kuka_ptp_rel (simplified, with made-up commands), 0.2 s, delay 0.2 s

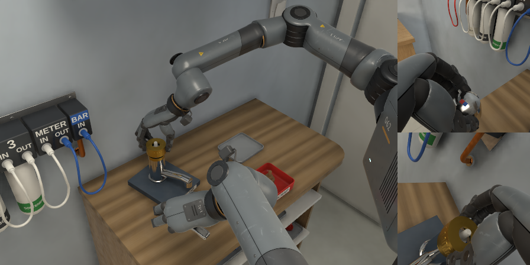R joints 91 63 -93 85 -103 49 -129, 665 -161 142, 0 1 -100, 100 -2 0, 48, tips 17 16 124, 27 81 125, 6 80 125, -15 73 121. L joints 64 74 -58 123 -132 65 -63, 557 97 183, 30 -50 -81, -85 -53 1, 32, tips 17 -22 123, 26 -71 124, 6 -70 125, -14 -43 57. Torso joints 593. Base. Camera 435 595 796, 11 -78 -61, -99 -16 2

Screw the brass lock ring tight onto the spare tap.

R: PTP_REL {A1 -0.04, A2 -0.21, A3 -0.04, A4 0.08, A5 -0.26, A6 0.00, A7 0.39}
R: GRIP(33.3)
L: GRIP(17.3)
L: SET_thumb({thumb_x -0.6, thumb_y 0.1, thumb_z 1.1})
